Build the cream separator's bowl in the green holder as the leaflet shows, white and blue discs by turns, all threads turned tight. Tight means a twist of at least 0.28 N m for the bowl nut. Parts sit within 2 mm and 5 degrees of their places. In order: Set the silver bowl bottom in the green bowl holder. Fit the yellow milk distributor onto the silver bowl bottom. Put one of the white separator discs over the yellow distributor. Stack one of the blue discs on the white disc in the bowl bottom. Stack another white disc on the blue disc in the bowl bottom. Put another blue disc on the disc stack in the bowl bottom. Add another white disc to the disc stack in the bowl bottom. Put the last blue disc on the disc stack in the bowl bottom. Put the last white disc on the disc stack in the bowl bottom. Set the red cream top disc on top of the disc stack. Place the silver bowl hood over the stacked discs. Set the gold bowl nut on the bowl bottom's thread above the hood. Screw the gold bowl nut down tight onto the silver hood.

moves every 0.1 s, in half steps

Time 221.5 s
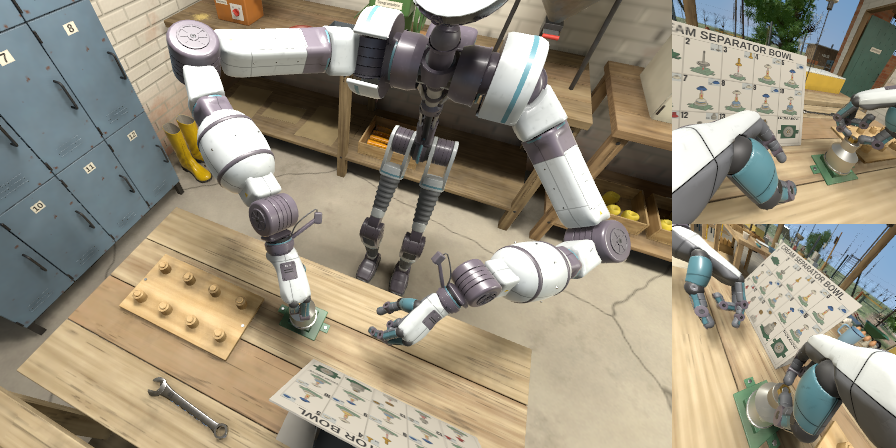C552 R482692340501600501519501402003t525542633i527577635m509555581e417594455 L529697330436571530543500590019t521470653i522415655m509446593e682680378

R498502501500572503500m500501498e486594509
R498502501498582501500
R498504501498592501500
R500504500500600503500i501492496m500501498e532520426
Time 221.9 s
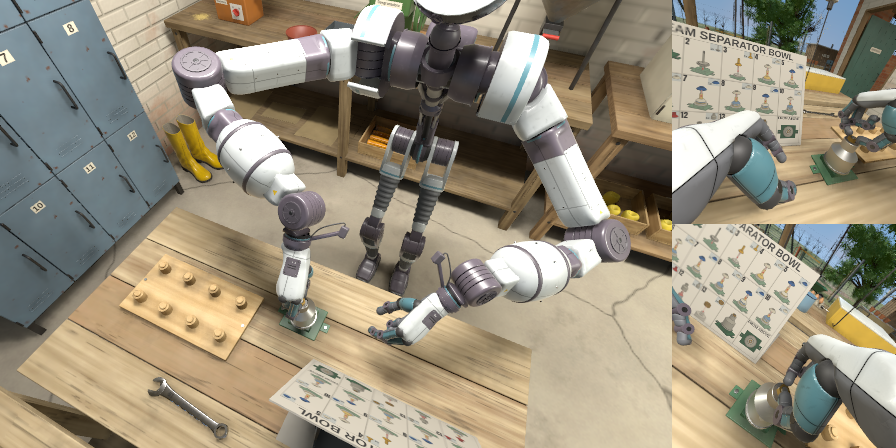C552 R482692340502600500462500408003t525543633i527576636m509555580e417608453 L529697330436571530543500590019t521470653i522415655m509446593e682680378

R502504499501604504500
R502502499503606503500e553514401
R504504499503606503500e561504398
R503504497503606503500e566504398
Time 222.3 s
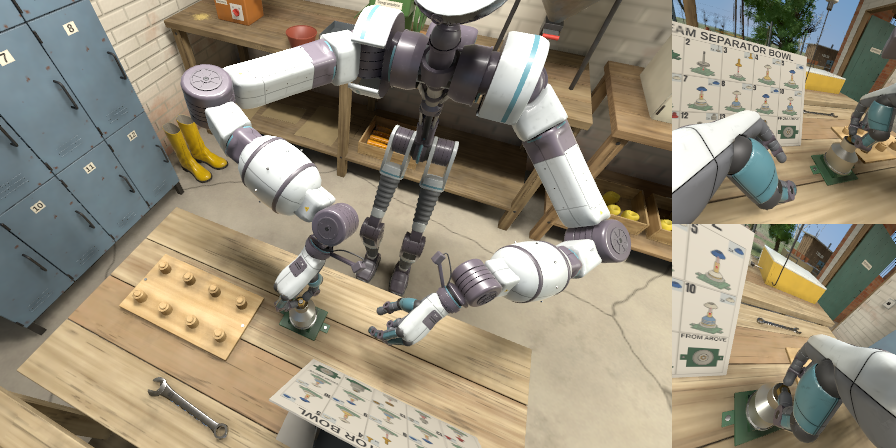C552 R483692340502600499410501457003t525542633i526576635m509556578e425610436 L529697330436571530543500590019t521470653i522415655m509446593e682680378

R504504499504606505500e569502404
R506504498505600503500e571476410
R506504498504590502500e568450423
R503502497504572502500e558448439
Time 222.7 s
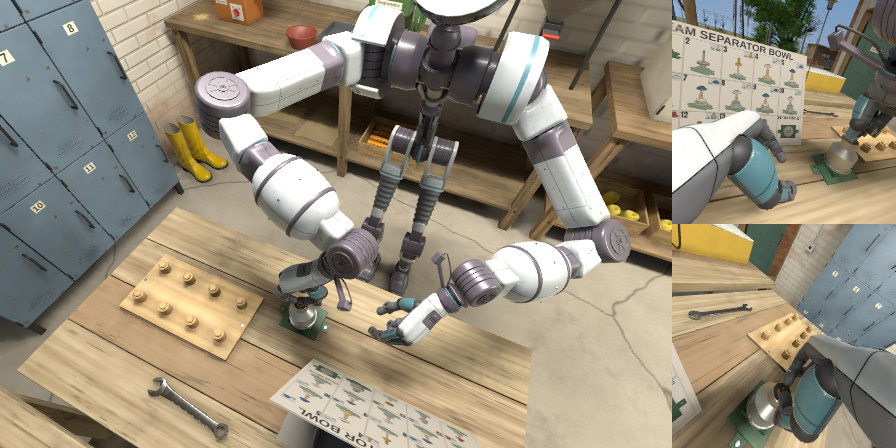C552 R483693340501600499402501522003t525543633i526576635m509556578e438606419 L530697330436571530543500590019t521470653i522415655m509446593e682680378

R503502497504554502500e545458457
R502502499503532500500e530474473
R500502497503514500500
hold
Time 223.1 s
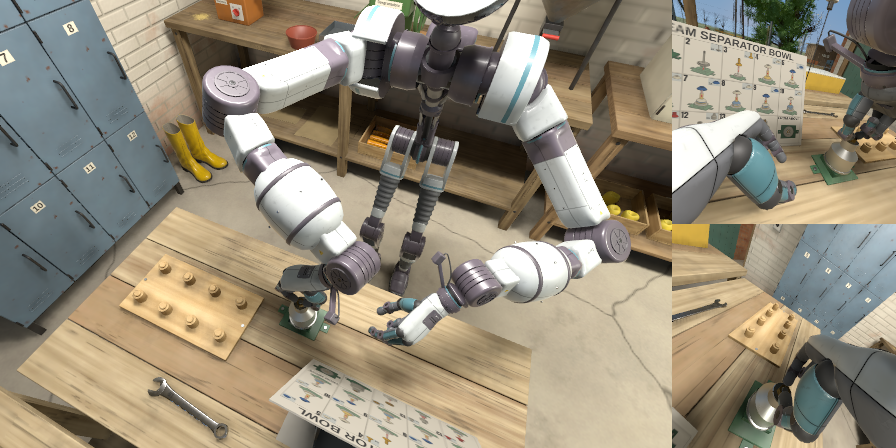C552 R483693340499600499408500540003t525543633i526576635m509556578e444600414 L530697330436571530543500590019t521470653i522415655m509446593e682680378

hold
Rt500507497
Rt500503499i501496498
Rt500499500i500499500
R500502500502498499500i500501500
R500502500502494499500
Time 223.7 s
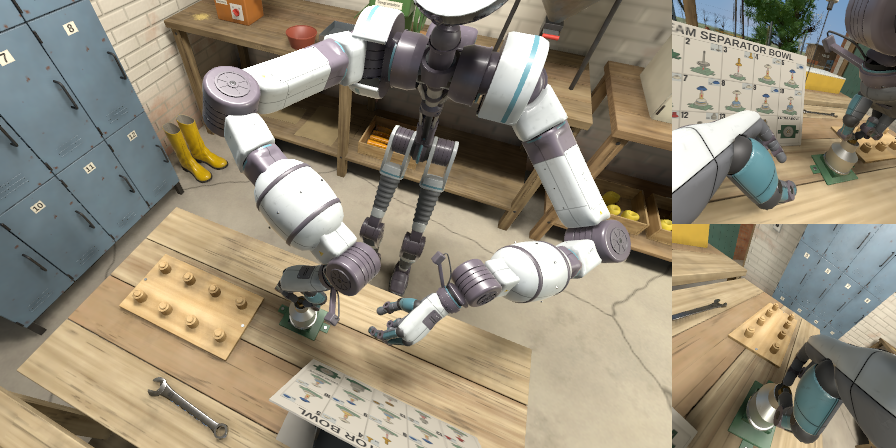C552 R483693340499600500408499540004t524542633i526576636m509556578e444600414 L530697330436571530543500590019t521470653i522415655m509446593e682680378

R501502502502484499500t501499500i500502500
R501500502502470499500t500498500i499502500
R498500501500450500500t500493500i499505500m500500502e479476525
R497498503499430498500i499505500m500499507
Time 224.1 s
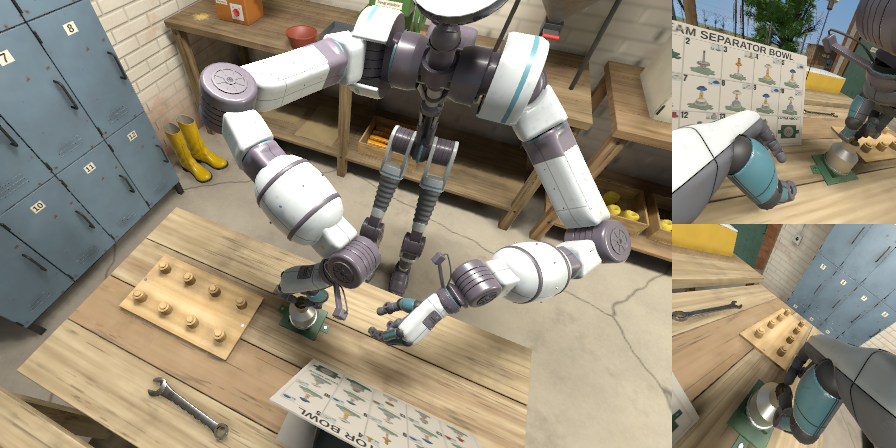C552 R483693340500600500402500521008t525539633i526580636m509556579e442598416 L530697329436571530543500590019t521470653i522415655m509446593e682680378

R497500503499410498500m500498509e457466554
R496500501499394498500t500497501m500498509
R496500501499388498500m500500507e438472585
R494498502499386498500m500500505
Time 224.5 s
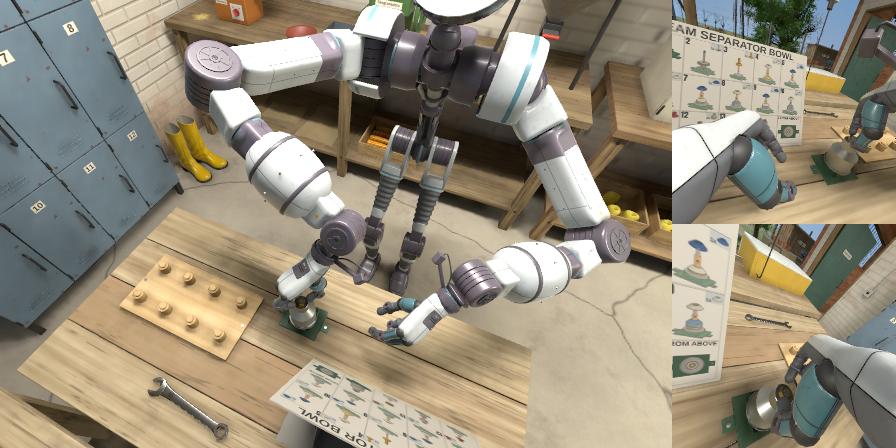C552 R483693340500600501411500454014t525534633i525583636m509554590e432592428 L530697330436571530543500590019t521470653i522415655m509446593e682680378

R496498501499386498500e437484602
R494500499500388497500
R496498498499396496500e458490581
R497504500499406496500m500500501
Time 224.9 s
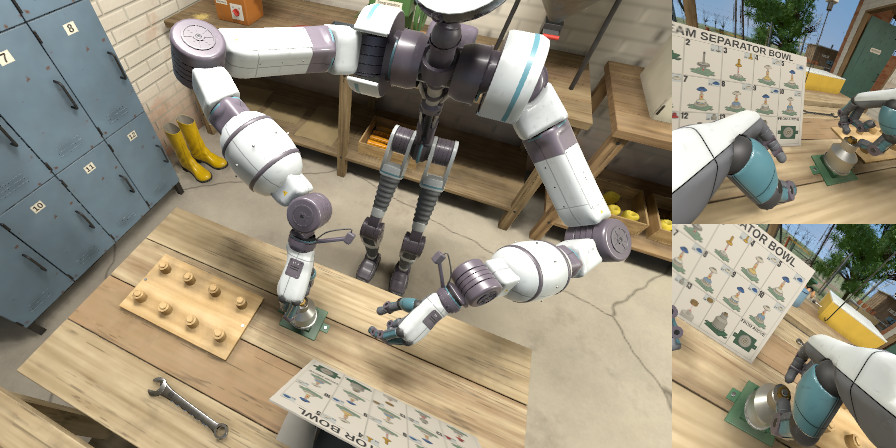C552 R482693340499600502469501405015t525533634i525583636m509554592e422589446 L529697330436571530543500590019t521470653i522415655m509446593e682680378

R500500497497420497500e483480542
R499496496497438497500
R500498497499454496500e505464503
R502500499500460497500e516456492 Le501496502
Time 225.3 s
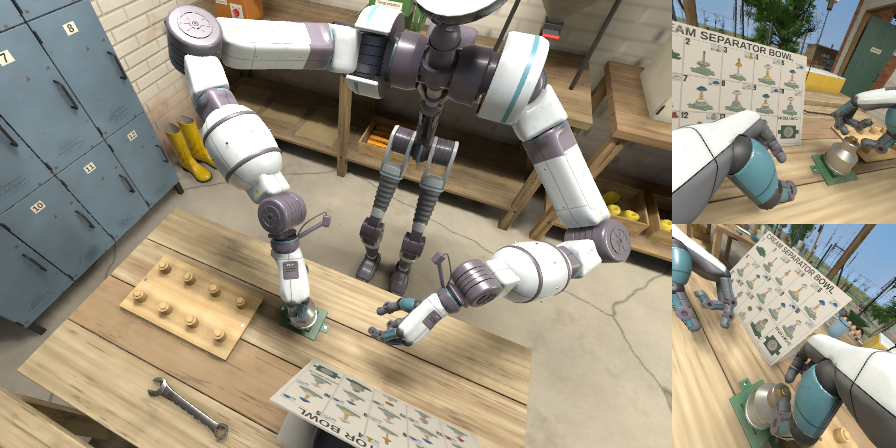C552 R482693340499600501515501401015t525533634i525583636m509554593e421584451 L530697330436571530543500590019t521470653i522415655m509446593e682680378

R500496497500462497500
R499502498502462499500e512476490
R497500497502462499500e496514501
R499500498502460499500e476552518
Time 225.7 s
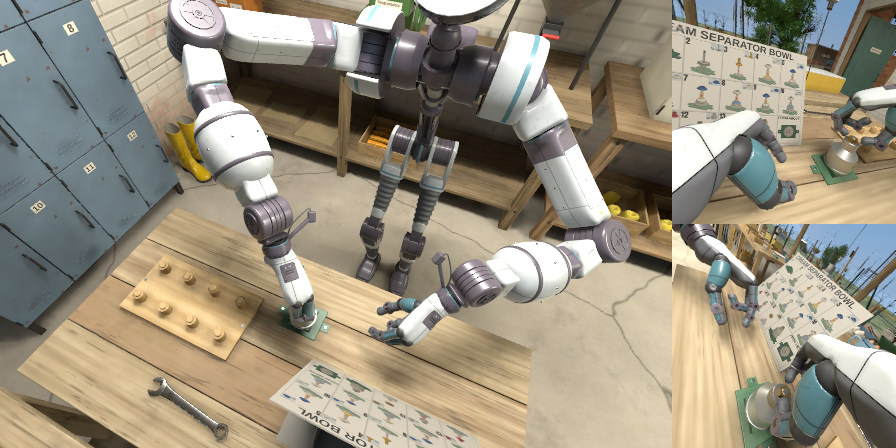C552 R482693339499600501540501408015t525533634i525583636m509554593e423580449 L530698330436571530543500590019t521470653i522415655m509446593e682680378

R498500501499460498500e466584528
R498502501499460498500e469596523
R498502501502460499500
R500500500502458499500
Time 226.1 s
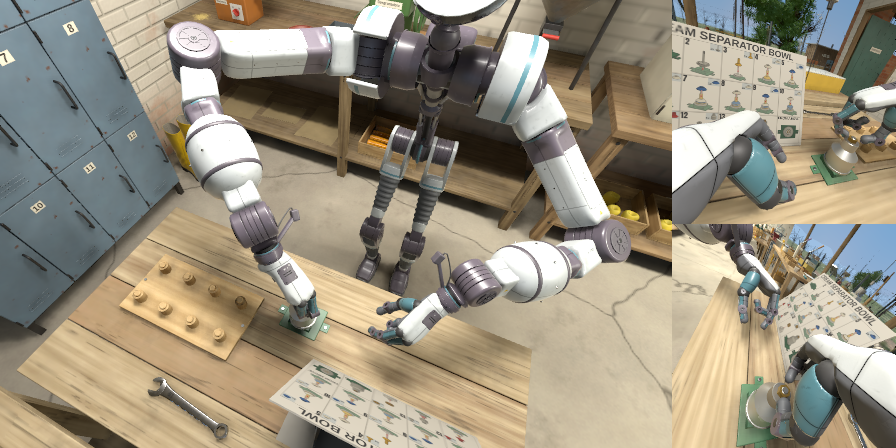C552 R482692339500600500561500421015t525533634i525583636m509554593e417596453 L529697330436571530543500590019t521470653i522415655m509446593e682680377

R500500500500448500500
R500502500499436498500
R500502500500438497500e510552471
R500502500502452499500
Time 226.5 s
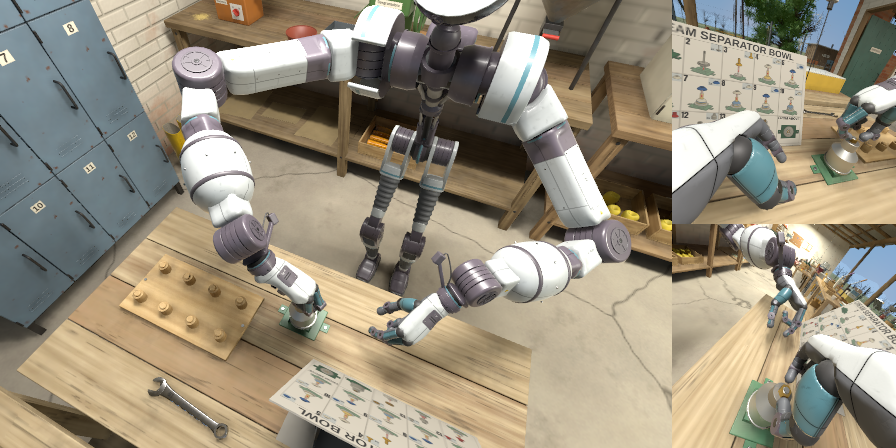C552 R482693339501600500588499453015t525533634i525583636m509554593e418608450 L530697330436571530543500590019t521470653i522415655m509446593e682680377

R502498499500472500500
hold
hold
hold
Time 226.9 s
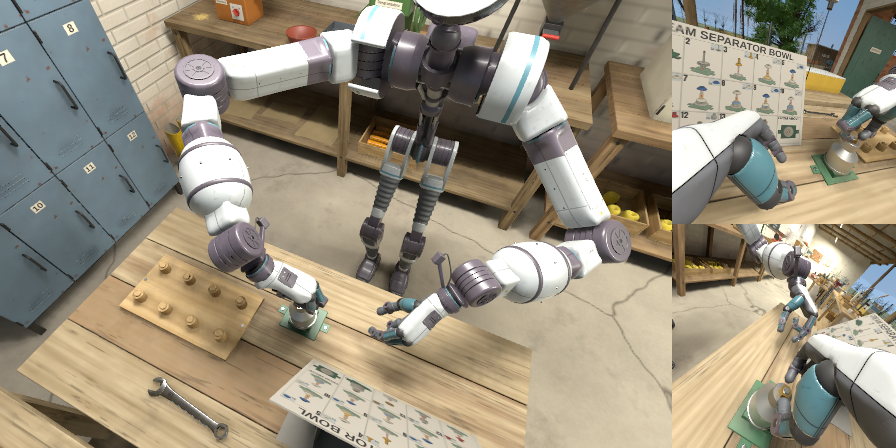C552 R483692339501600500594499465015t525533634i525583636m509554593e419610448 L530697330436571530543500590019t521470653i522415655m509446593e682680377

hold
hold
hold
hold
R500500500501488502500t500503500i501497500
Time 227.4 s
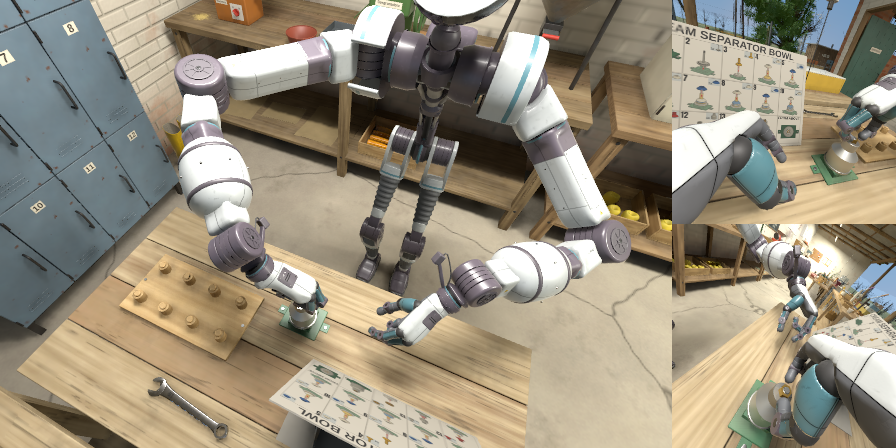C552 R482692339500600500594500465015t525533634i525583636m509554593e419610448 L530697330436571530543500590019t521470653i522415655m509446593e682680377

R500502500500480500500t500505500i501494500
R502502499500484500500
Ri500495500
Ri500500499
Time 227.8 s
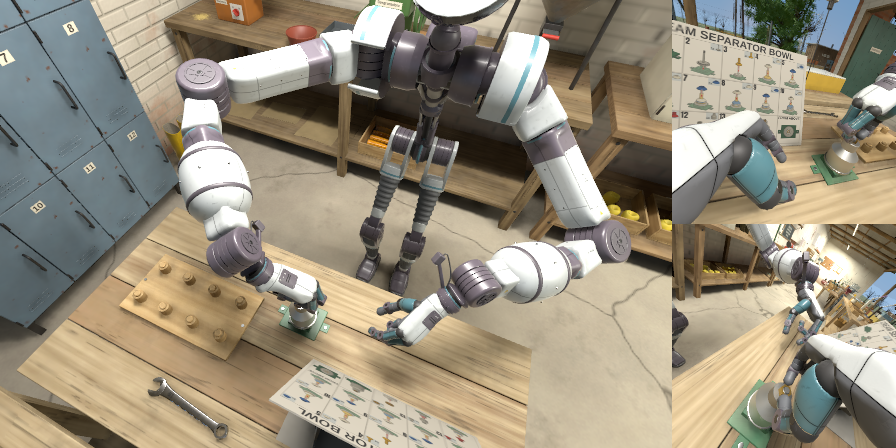C552 R483693339500600500596500474007t525538634i526577636m509554593e420611445 L529697329436571530543500590019t521470653i522415655m509446593e682680377

Rt500501499
Rt499502499
R500500500500502500500t500504499
R500500500500516500500t500504500e495486509
R500500500500532500500
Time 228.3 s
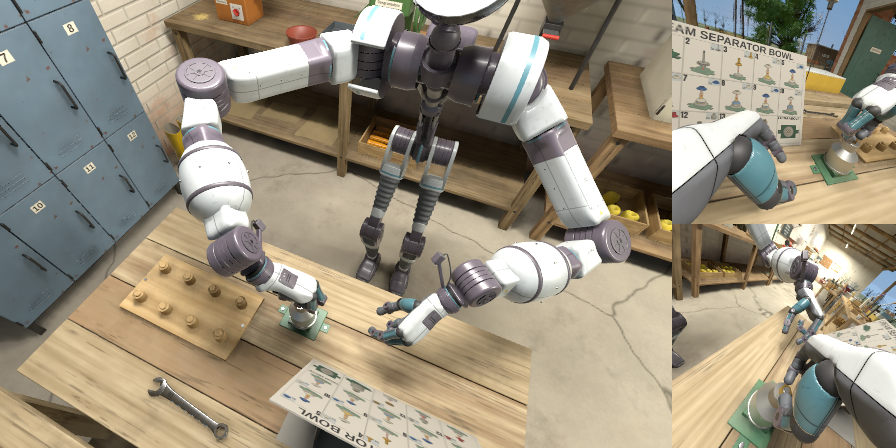C552 R482693339500600500595500470004t524542633i526578635m509554593e420610446 L529697329436571530543500590019t521470653i522415655m509446593e682680377

R498498501500552500500t500503500
R498498501500564500500t500498500e487454534
R498500501498568501500t500501498i500497499m500500498
R500500500498560501500t500501499m500500497
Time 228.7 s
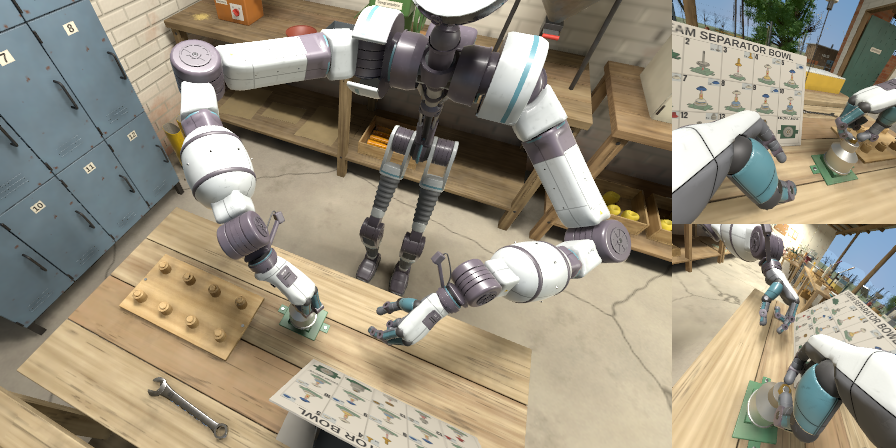C552 R482693339500600501576501435004t524542633i526578635m509554593e417602452 L529697330436571530543500590019t521470653i522415655m509446593e682680377

R500500500498552501500m500500496e507434505
R499500498498548501500t501503499m500500496
R500500500498546501500i501497499m500500497e508448501
R501500502500544500500t501505498i501497499m500500497e499492506
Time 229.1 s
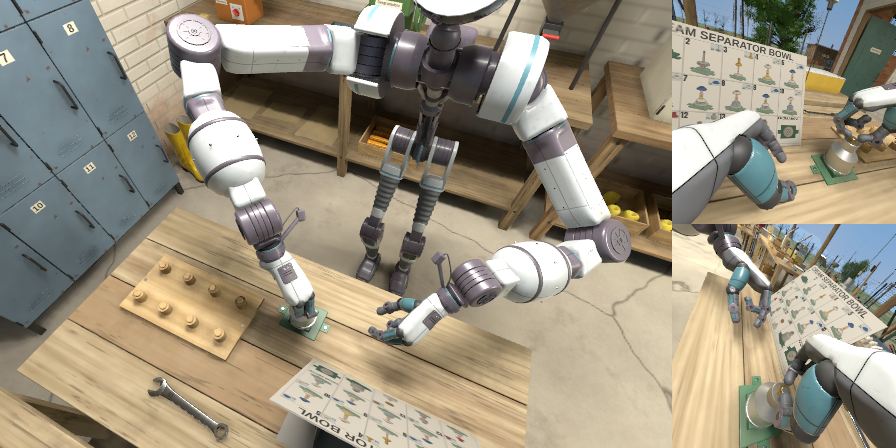C552 R482692339500600501549501413004t524541633i526577634m509554588e419589453 L529697330436571530543500590019t521470653i522415655m509446593e682680377

R500500500500540500500i501496499m500500497e490522513
R499500498498524501500t501506498m500500497
R499502498498510501500t501507497i500495499
Rt501508497m500501498
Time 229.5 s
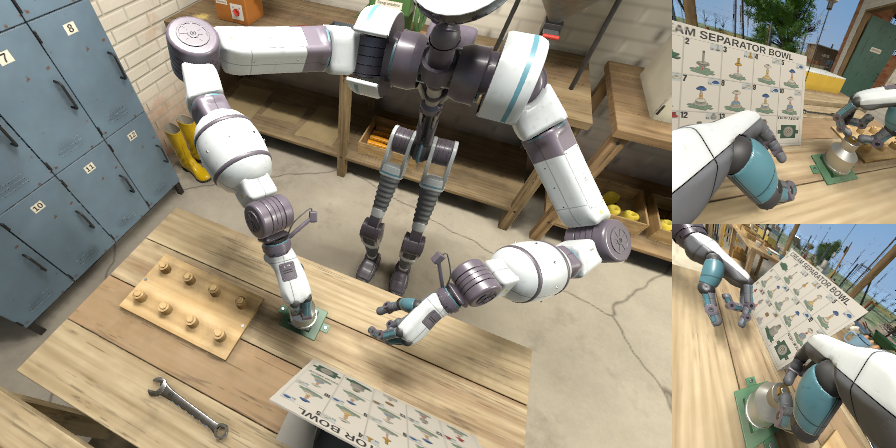C552 R482692340500600500532500405003t524542633i527576634m509554584e417592454 L529697330436571530543500590019t521470653i522415655m509446593e682680378

R502500499500500500500i501494498m500501498
Rt502509496m500501498
R500502500t501504498i500497499m500499500
Rt501500500i499500500m500499501
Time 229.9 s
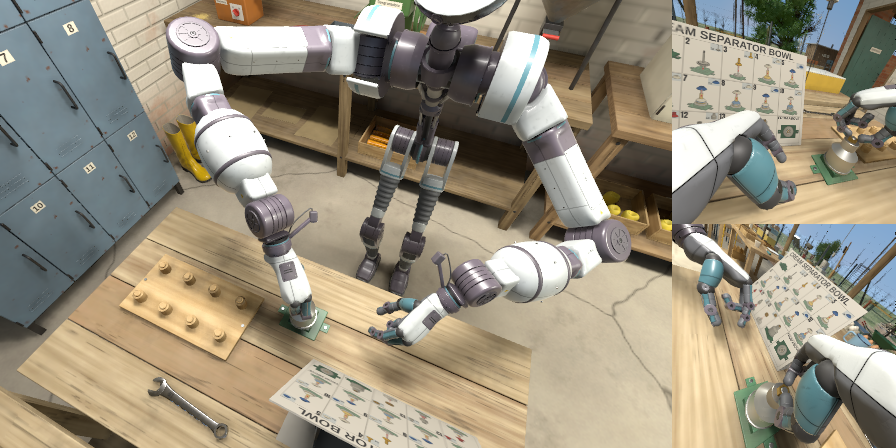C552 R482692340500600500532500405003t523542633i527576635m509555582e417592455 L529697330436571530543500590019t521470653i522415655m509446593e682680378

R500502500500498500500t501499500i500501500
R500502500500496500500t500498500m500500501
R500502500500494500500t500498500i500502500
R500500500500492500500t500498500i500502500
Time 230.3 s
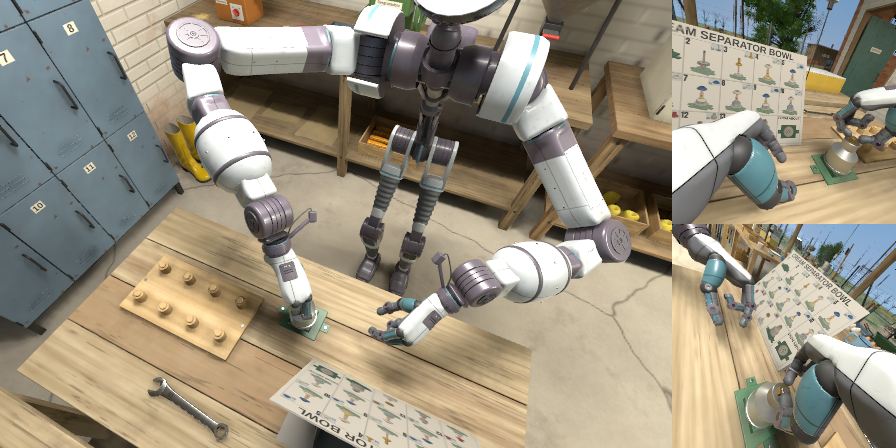C552 R482693340500600500534500406004t524541633i527577635m509554584e417593455 L530697330436571530543500590019t521470653i522415655m509446593e682680378

Rt500494500i499506500m500500501
R499498498500496500500m500500505
Rm500500506
Rm500500506
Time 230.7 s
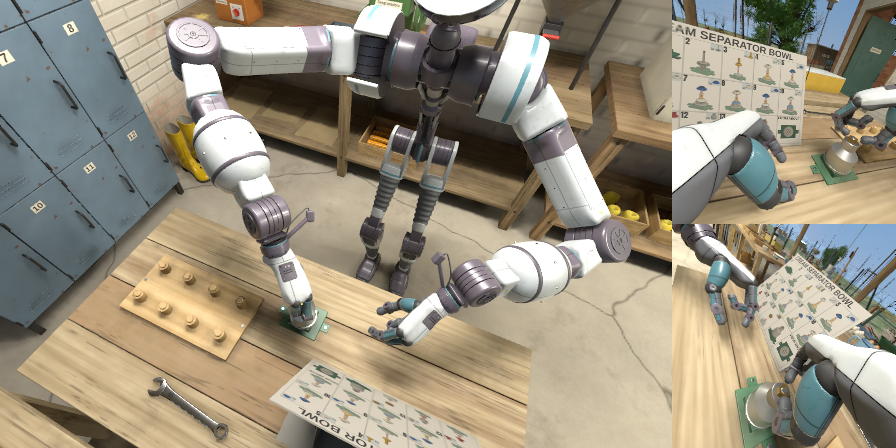C552 R482692339500600500538500407013t524535633i526582635m509554588e417593455 L529697330436571530543500590019t521470653i522415655m509446593e682680378

Rm500500504
Rt500499500
hold
Rm500500501
Ri500500501
R500502500500506500500t500502500i500499501
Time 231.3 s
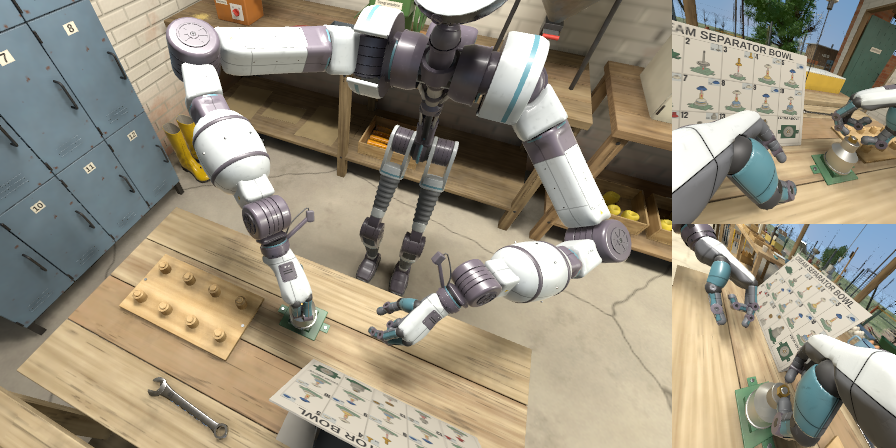C552 R482692339500600500538500407014t524534633i526583635m509554592e417593455 L529697330436571530543500590019t521470653i522415655m509446593e682680378

R501502502500522500500t500505500i500496500
R501502502500534500500i501495500
R501500502500526500500i501495500
Ri500495500
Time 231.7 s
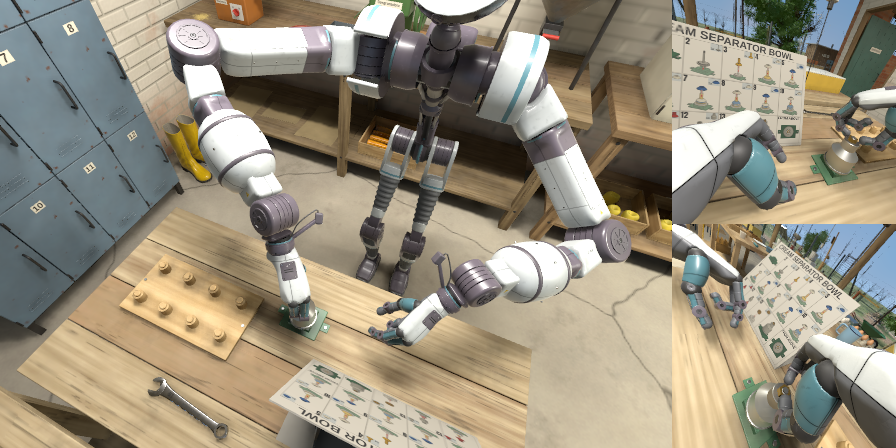C552 R482693340501600500521500402007t524538633i526578635m509554593e417594455 L530697330436571530543500590019t521470653i522415655m509446593e682680378

R500500500i500495500
Rt500501500i500499500
Rt500503500
Rt500504500
Rt500504500
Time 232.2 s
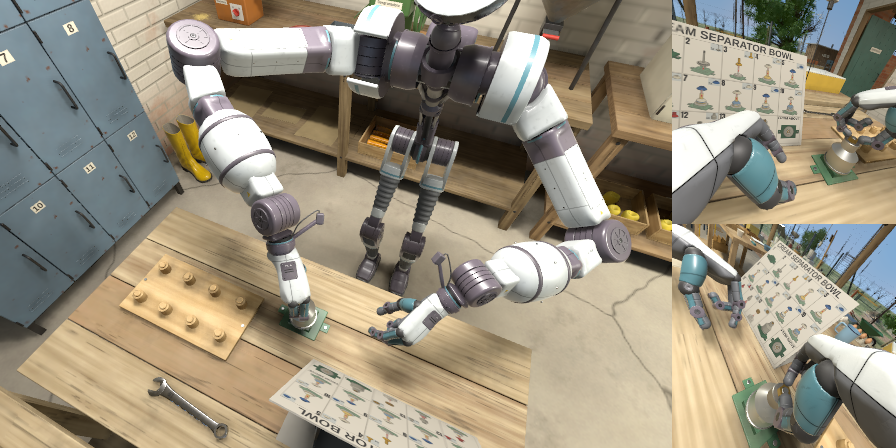C552 R482693340500600500521500402004t524541633i526576636m509554593e417594455 L530697330436571530543500590019t521470653i522415655m509446593e682680378

Rt500499500i500499500
Rt501502498i501496498m500500499
Ri501495498m500500498
Rm500500497
Rt500503499
Rt501504499i501495498m500500498
Rm500500498
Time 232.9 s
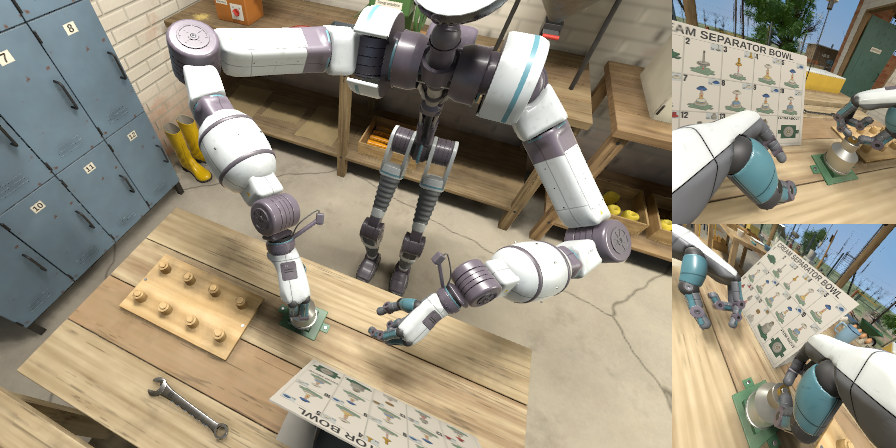C552 R482693340500600500521500402003t524542633i527575635m509554589e417594455 L529697330436571530543500590019t521470653i522415655m509446593e682680378

Rt501505498i501494498
Rt501506498i501493497m500500498
hold
R500500500500506500500t501507497i501492496
R500500500500512500500
R500500500500516500500
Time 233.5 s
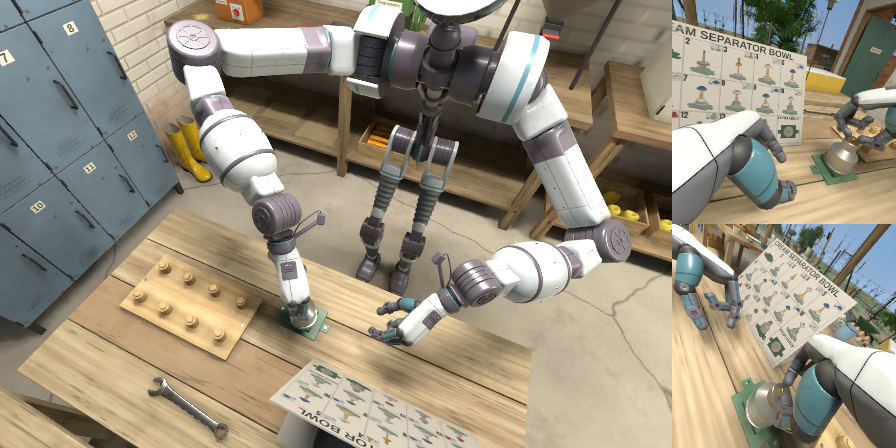C552 R482693340500600501517500402003t524542633i526575635m509554587e417594455 L530697330436571530543500590019t521470653i522415655m509446593e682680378

R500500500498516501500t501509496i502491496m500500499
R500500500498518501500e502498496
R498500501500518500500t501510496i502490495m500500498
R500500500501518502500
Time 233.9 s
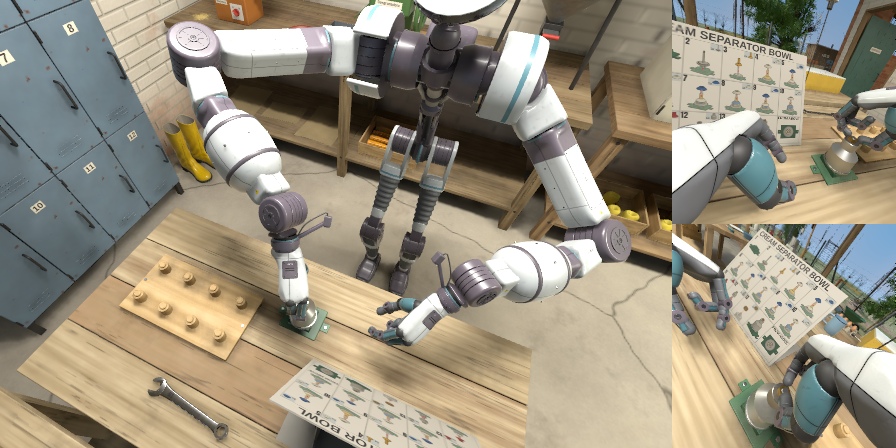C552 R482693340500600500505500400003t524542633i527575636m509554586e417595454 L529697330436571530543500590019t521470653i522415655m509446593e682680378

R500500500501518502500t502511495i502488494
R500500500500512500500
Rt502512494i502487494m500500499
R500500500500502500500
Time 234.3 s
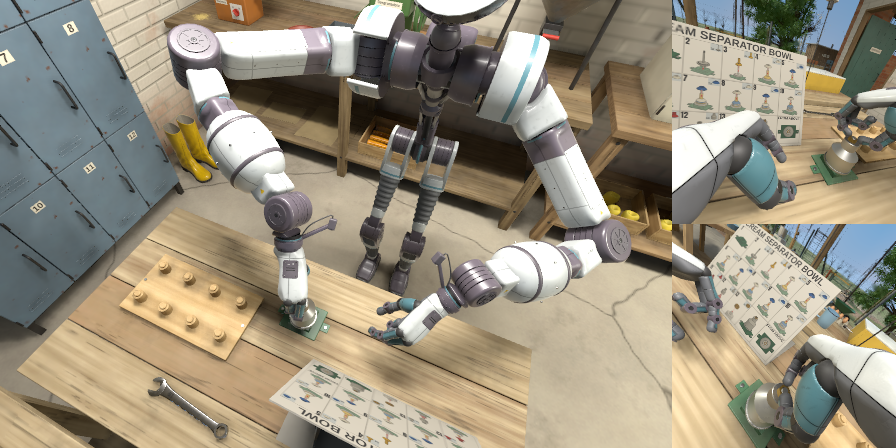C552 R482693340500600500497500400003t524542633i527575636m509554585e417595453 L529697330436571530543500590019t521470653i522415655m509446593e682680378

Rt502514494i502487493
hold
Rt502515493i502486493m500501499
R500502500500504500500
